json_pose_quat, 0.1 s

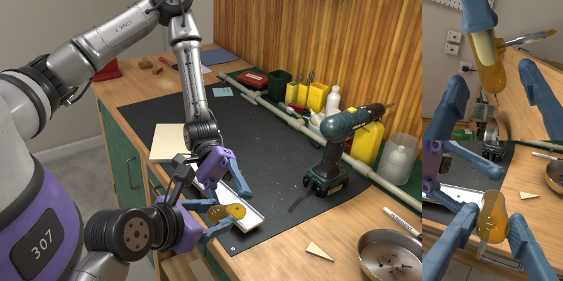R 457 105 1043, 44 77 -47, 81 -56 -17, 31. L 474 168 1017, 54 -83 -15, -53 -20 -83, 55. Camera 571 -353 1513, -22 81 -55, 97 26 0
{"right": {"position": [0.457, 0.105, 1.043], "rotation": [0.301, -0.777, -0.360, -0.420], "gripper": 0.031}, "left": {"position": [0.474, 0.168, 1.017], "rotation": [0.000, 0.416, -0.633, 0.653], "gripper": 0.055}}

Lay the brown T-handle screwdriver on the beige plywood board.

{"right": {"rotation": [0.302, -0.776, -0.360, -0.421], "gripper": 0.021}, "left": {"position": [0.480, 0.158, 1.016], "rotation": [-0.001, 0.416, -0.632, 0.653]}}
